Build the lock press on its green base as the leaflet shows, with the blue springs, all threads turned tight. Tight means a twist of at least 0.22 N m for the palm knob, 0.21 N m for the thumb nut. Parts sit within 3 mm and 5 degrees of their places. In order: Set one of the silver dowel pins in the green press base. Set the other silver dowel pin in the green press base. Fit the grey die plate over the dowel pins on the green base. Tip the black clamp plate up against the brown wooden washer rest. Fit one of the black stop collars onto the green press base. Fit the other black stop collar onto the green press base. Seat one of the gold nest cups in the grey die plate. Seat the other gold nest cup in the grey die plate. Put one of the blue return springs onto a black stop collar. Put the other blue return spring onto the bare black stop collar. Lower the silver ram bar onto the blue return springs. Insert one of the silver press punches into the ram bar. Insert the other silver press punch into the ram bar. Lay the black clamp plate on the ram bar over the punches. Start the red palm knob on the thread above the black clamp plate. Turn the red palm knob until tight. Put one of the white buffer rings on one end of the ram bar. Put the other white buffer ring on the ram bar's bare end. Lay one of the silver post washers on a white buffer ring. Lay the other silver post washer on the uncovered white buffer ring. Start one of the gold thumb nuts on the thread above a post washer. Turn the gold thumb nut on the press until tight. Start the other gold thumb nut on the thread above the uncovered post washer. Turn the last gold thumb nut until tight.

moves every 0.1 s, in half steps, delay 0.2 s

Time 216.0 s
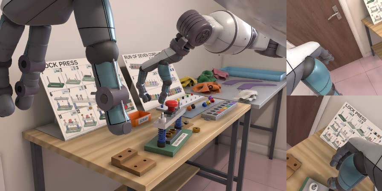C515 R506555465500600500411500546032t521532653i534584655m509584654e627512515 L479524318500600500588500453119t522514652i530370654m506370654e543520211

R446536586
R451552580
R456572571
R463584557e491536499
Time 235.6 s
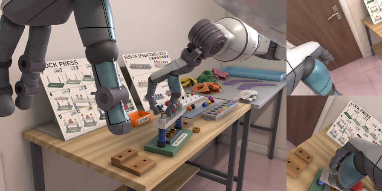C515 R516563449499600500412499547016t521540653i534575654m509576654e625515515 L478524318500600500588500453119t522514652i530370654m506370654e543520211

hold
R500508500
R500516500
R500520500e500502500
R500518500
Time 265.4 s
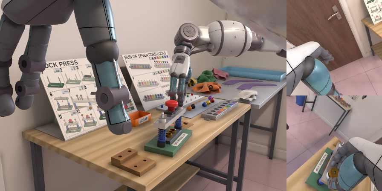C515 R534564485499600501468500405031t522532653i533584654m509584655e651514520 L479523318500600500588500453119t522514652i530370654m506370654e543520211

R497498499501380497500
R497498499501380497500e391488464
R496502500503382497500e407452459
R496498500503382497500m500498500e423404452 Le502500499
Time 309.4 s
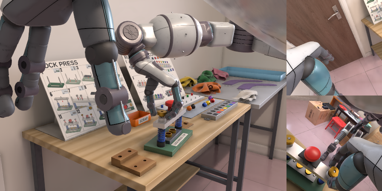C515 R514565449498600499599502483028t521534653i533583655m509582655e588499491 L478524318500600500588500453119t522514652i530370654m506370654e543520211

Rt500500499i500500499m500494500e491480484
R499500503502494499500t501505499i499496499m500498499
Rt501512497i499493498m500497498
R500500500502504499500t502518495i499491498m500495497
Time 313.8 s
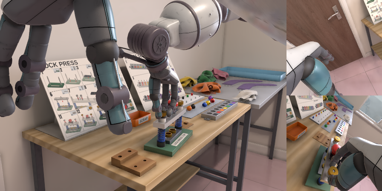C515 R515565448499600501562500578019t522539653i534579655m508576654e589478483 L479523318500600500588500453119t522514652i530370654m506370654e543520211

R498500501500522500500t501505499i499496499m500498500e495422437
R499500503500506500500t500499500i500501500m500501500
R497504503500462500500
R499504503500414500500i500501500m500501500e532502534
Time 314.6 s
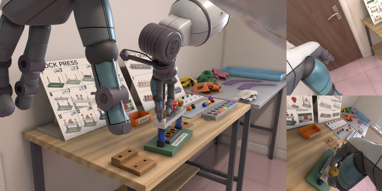C515 R515565448501600500525499597023t522536653i534582655m508578654e592468480 L479523318500600500588500453119t522514652i530370654m506370654e543520211

R498502496499384503500m500502499e598592606
R502502499498386501500i500499500
R500500500498390501500
R501498497496394502500m501498500e604540556
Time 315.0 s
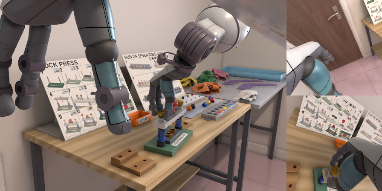C515 R515565448500600501445499584031t522533653i534585654m508583654e608483500 L479524318500600500588500453119t522514652i530370654m506370654e543520211

R502500499496402502500
R501500502496412502500e575532533
R501502502496418500500m500497499
R500500500496424500500m500497499
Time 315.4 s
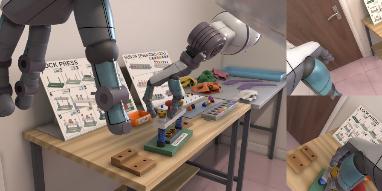C515 R515565448499600502402499519030t522533653i534583655m509583654e632494513 L479523318500600500588500453119t522514652i530370654m506370654e543520211

R498500501496428500500m500497499e524522511
R498500501497432499500m500497500
R498500501497432499500e496554511
R499500498497430497500m499500500e482584514
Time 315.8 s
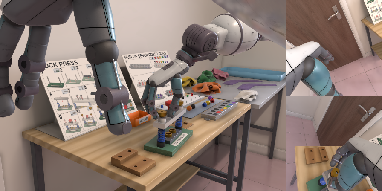C515 R515565448499600501404499473028t522533653i534583655m509581653e637498515 L479524318500600500588500453119t522514652i530370654m506370654e543520211

R500502500497428497500
R498502501497426497500m500501500
R498498501498418496500t500501500
R499500498498412496500
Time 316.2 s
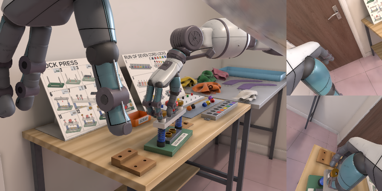C515 R515564449498600501434500425029t523533653i534583655m508580653e633512517 L478524318500600500588500453119t522514652i530370654m506370654e542521211

R497500499498402496500e411526470
R496500500498392496500
R496498500500384496500e385510449
R497502497502384495500e386492442
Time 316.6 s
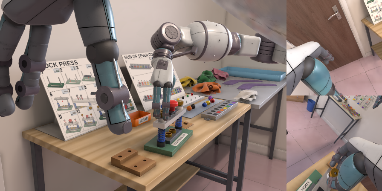C515 R515564449498600500486500401029t523532653i534583655m509581653e622518514 L479523318500600500588500453119t522514652i530370654m506370654e543520211

R497500497502384495500e393478437
R498496496503382497500t499501499e403464435
R498498496505382496500m500502500e414430432
R498496496505384496500t499499500m501502501e431386430
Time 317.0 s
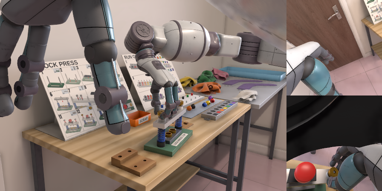C515 R515565449498600499571501430028t523533653i534583655m509581653e596516501 L478524318500600500588500453119t522514652i530370654m506370654e543520211

R498496496505384496500t499498501i500496500m501498501e447370427
R499496498506384498500i500495500e465382434
R502498499506412498500i500495500m500495500e480418452
R501496502504456498500i499500500m500495500
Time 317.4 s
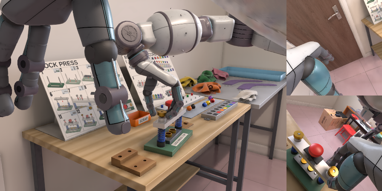C515 R515565448498600499600501494029t522532653i534582655m509581655e587500491 L478524318500600500588500453119t522514652i530370654m506370654e543520211

Rt500502500i499498500m500499500
Rt500507499i499496499m499498499
R498498501502502499500t501513497i499493498m499496498
Rt501517495i499491497m499493496
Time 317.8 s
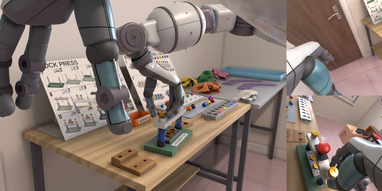C515 R515565449499600500597501524026t522532653i533580655m509578655e585490486 L479523318500600500588500453119t522514652i530370654m506370654e543520211

R500498500500514500500t501514496m500493497
R500498500500554500500t500508498i499494498m500495498e507500506
R501498502500594500500
R501496502500614500500t501509498e530508530
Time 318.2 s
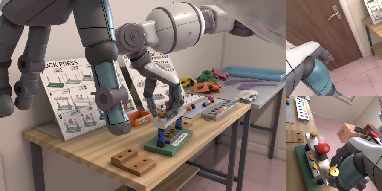C515 R515565449499600500599501517020t522537652i534578654m509577654e585490486 L478524318500600500588500453119t522514652i530370654m506370654e543520211

R501496502498616501500t502511497i499494498e549504542
R501496502498616501500t502513497i499493498m500495498
R503496501497616503500t503514496i499492498m500494498e580530570
R503498501497616503500t503514496e597550580
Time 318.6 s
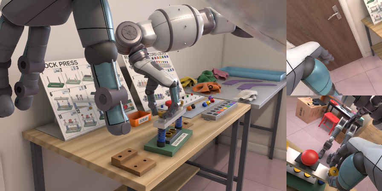C515 R515565449500600501582501442020t521536652i534578654m509576654e591491491 L478524318500600500588500453119t522514652i530370654m506370654e543520211

R503496503496616502500t503516496i499491498m500493498
R505496502496618502500e614498558
R504496500497614503500
R506496498497608503500e604460530
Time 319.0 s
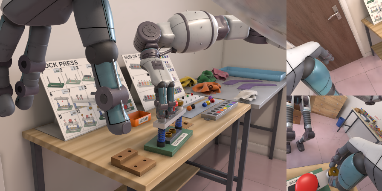C515 R515565450501600501513501401019t520537652i534577654m509576654e608497505 L478524318500600500588500453119t522514652i530370654m506370654e543520211

R504496498497600503500
R504496498499588503500e570434501
R504496498499576503500
R503498497501568502500t505515496m500492497e533408471
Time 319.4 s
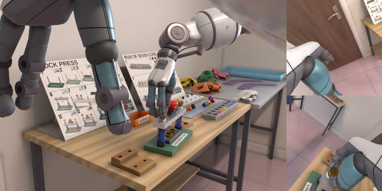C515 R515564450500600500443500418019t520537653i534577655m509576654e628490510 L478524318500600500588500453119t522514652i530370654m506370654e543520211

R503498497501564502500
R504498498501556502500e514424466
R505498496501550502500e512466486
R503498497503548501500e507490497
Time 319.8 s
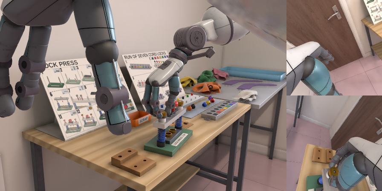C515 R515564449500600500409500458019t520537653i534577655m509576654e635469504 L478524318500600500588500453119t522514652i530370654m506370654e543520211

R503498497503548501500t506515496i498492497e502498499
R502498495503552501500e495510504
R502500495501560502500e487524510
R502500495501566502500e478538514
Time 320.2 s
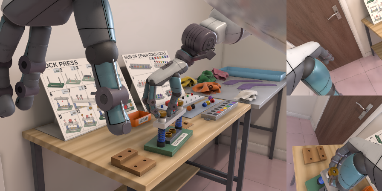C515 R515564449500600500400500491019t521537653i534577654m509576654e636469504 L478524318500600500588500453119t522514652i530370654m506370654e543520211

R501500493501570502500e462548512
R501500493502584499500e437554505
R499500494502598499500
R499500492503606501500e396504460
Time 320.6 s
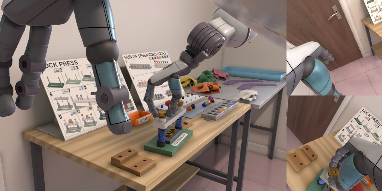C515 R515564449499600499406499534019t522537653i534577654m509576654e632476506 L479523318500600500588500453119t522514652i530370654m506370654e543520211

R499500492503608501500e388520457
R499500492502612499500e386524451
R498500494502614499500e390512441
R497500493504614498500
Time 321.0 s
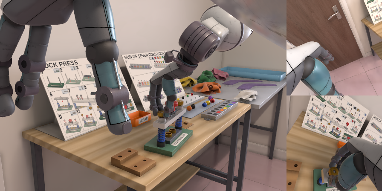C515 R515565449498600499454500589019t522538653i534577654m509576654e614481501 L479523318500600500588500453119t522514652i530370654m506370654e543520211

R498502494503614497500e414486430
R498502496501608497500e432472431
R498500496502600499500e447458431
R497502499502582499500t502509498i498494498m500495498e463452438
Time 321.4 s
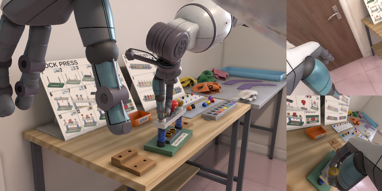C515 R515565448498600500541501591019t523538653i534578654m509576654e592480487 L478524318500600500588500453119t522514652i530370654m506370654e543520211

R497502499501546497500t500501500i500499500m500499500
R499502498501498497500t499500500i500501500m500501500e497480484
R500504500499442498500t500499500e520482507
R500504500500402500500t500499500m500501500
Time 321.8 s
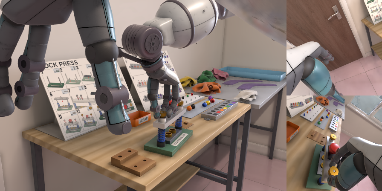C515 R515565448499600500571500570021t523537653i534579655m509577655e587474479 L479524318500600500588500453119t522514652i530370654m506370654e543520211

R501504497500386500500t500499500i500501500m500501500e556500550
R500504496500382500500t500496500i500504500m500504500e567528571
R498502496500382500500t500497500e580556590
R498502496500384500500e591580600
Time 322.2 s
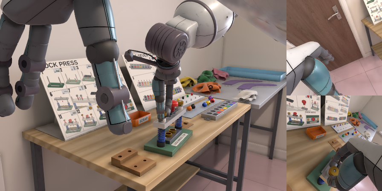C515 R515565448500600500512500599024t523536653i535581655m509579654e594472484 L479523318500600500588500453119t522514652i530370654m506370654e543520211

R501500497498384501500t500501500
R502500499498386501500t500501500
R502498499496392502500i500499500e610544564
R502500499496398502500m501498499
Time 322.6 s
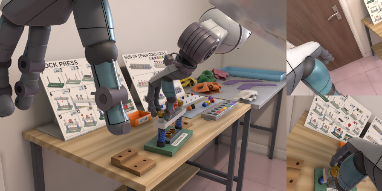C515 R515565448500600501435499576030t523533653i534584655m509583655e612485502 L478524318500600500588500453119t522514652i530370654m506370654e543520211

R500498500496408502500e581534537
R500500500496416502500m501497499
R500498500496422500500m500497499
R500500500496428500500e528528514
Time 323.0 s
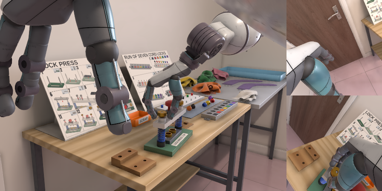C515 R515565448500600502401499516028t523534653i534583655m510583654e631492512 L479524318500600500588500453119t522514652i530370654m506370654e543520211

R498500501496430500500
R498500501497432499500e503546512
R498500501497430499500e488578514
R498500501497428499500m500500501e475584508
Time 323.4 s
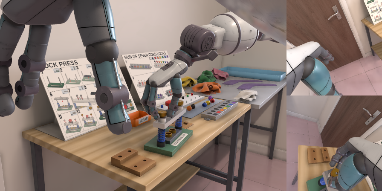C515 R515565448499600501406499465028t523534653i534583655m510581654e637498515 L479523318500600500588500453119t522514652i530370654m506370654e543520211

R499502503497426497500m500501501
R500502500498420496500
R499500498499414498500t499501499e434530483
R497500499499408498500
